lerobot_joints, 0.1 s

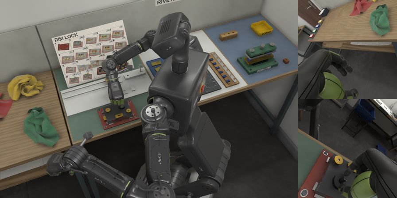R joints 61 33 -80 98 102 -74 -72, 347 -42 885, -3 2 -100, -64 77 3, 10, tips 15 29 124, 15 64 125, 6 43 67, -10 42 59, -22 40 54. L joints 87 119 -74 123 95 -63 6, 300 484 1101, 0 -1 -100, -100 0 0, 36, tips 15 -21 125, 24 -72 126, 6 -72 126, -10 -40 66, -22 -39 60. Torso joints 470. Base. Camera -233 861 2169, 27 -59 -76, -92 -39 -2
{"right_j1.pos": 61.1, "right_j2.pos": 32.6, "right_j3.pos": -79.5, "right_j4.pos": 98.3, "right_j5.pos": 102.1, "right_j6.pos": -73.6, "right_j7.pos": -71.5, "right_grip.pos": 10, "right_thumb_x.pos": 15.1, "right_thumb_y.pos": 28.6, "right_thumb_z.pos": 124.2, "right_index_x.pos": 15.3, "right_index_y.pos": 63.7, "right_index_z.pos": 125.2, "right_middle_x.pos": 6.3, "right_middle_y.pos": 42.9, "right_middle_z.pos": 66.9, "right_ring_x.pos": -10.2, "right_ring_y.pos": 42.4, "right_ring_z.pos": 59.5, "right_little_x.pos": -21.6, "right_little_y.pos": 40.5, "right_little_z.pos": 54.2, "left_j1.pos": 86.8, "left_j2.pos": 118.5, "left_j3.pos": -73.8, "left_j4.pos": 123.0, "left_j5.pos": 95.3, "left_j6.pos": -63.3, "left_j7.pos": 6.0, "left_grip.pos": 38, "left_thumb_x.pos": 15.5, "left_thumb_y.pos": -20.7, "left_thumb_z.pos": 124.8, "left_index_x.pos": 24.2, "left_index_y.pos": -72.0, "left_index_z.pos": 125.5, "left_middle_x.pos": 6.1, "left_middle_y.pos": -72.3, "left_middle_z.pos": 125.5, "left_ring_x.pos": -9.8, "left_ring_y.pos": -40.2, "left_ring_z.pos": 65.9, "left_little_x.pos": -21.5, "left_little_y.pos": -39.3, "left_little_z.pos": 59.6, "t1.pos": 469.6, "forward.pos": 0.0, "left.pos": 0.0, "turn_left.pos": 0.0}

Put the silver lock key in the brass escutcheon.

{"right_j1.pos": 61.4, "right_j2.pos": 32.8, "right_j3.pos": -79.3, "right_j4.pos": 99.0, "right_j5.pos": 102.4, "right_j6.pos": -73.9, "right_j7.pos": -70.9, "right_grip.pos": 11, "right_thumb_x.pos": 15.2, "right_thumb_y.pos": 28.7, "right_thumb_z.pos": 123.9, "right_index_x.pos": 15.0, "right_index_y.pos": 65.5, "right_index_z.pos": 125.0, "right_middle_x.pos": 6.3, "right_middle_y.pos": 42.9, "right_middle_z.pos": 68.9, "right_ring_x.pos": -10.2, "right_ring_y.pos": 42.4, "right_ring_z.pos": 62.5, "right_little_x.pos": -21.6, "right_little_y.pos": 40.5, "right_little_z.pos": 56.2, "left_j1.pos": 86.8, "left_j2.pos": 118.5, "left_j3.pos": -73.8, "left_j4.pos": 123.0, "left_j5.pos": 95.3, "left_j6.pos": -63.3, "left_j7.pos": 6.0, "left_grip.pos": 38, "left_thumb_x.pos": 15.5, "left_thumb_y.pos": -20.7, "left_thumb_z.pos": 124.8, "left_index_x.pos": 24.2, "left_index_y.pos": -72.1, "left_index_z.pos": 125.6, "left_middle_x.pos": 6.1, "left_middle_y.pos": -72.1, "left_middle_z.pos": 125.5, "left_ring_x.pos": -9.8, "left_ring_y.pos": -40.3, "left_ring_z.pos": 65.4, "left_little_x.pos": -21.4, "left_little_y.pos": -39.3, "left_little_z.pos": 59.3, "t1.pos": 469.6, "forward.pos": 0.0, "left.pos": 0.0, "turn_left.pos": 0.0}
